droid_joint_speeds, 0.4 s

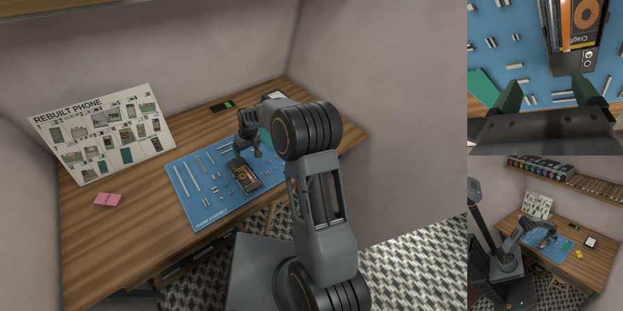R joints -25 40 92 0 48 -16, 519 209 71, 0 0 -100, -65 76 0, 86. Torso joints 526. Base. Head 10 53. Camera 13 179 696, 60 10 -80, 17 -99 0

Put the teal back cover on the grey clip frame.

[0.32, 0.29, -0.53, 0.00, 0.23, -0.32, 0.08, 0.000, 0.000, 0.000, 0.000, 0.00, 0.00]
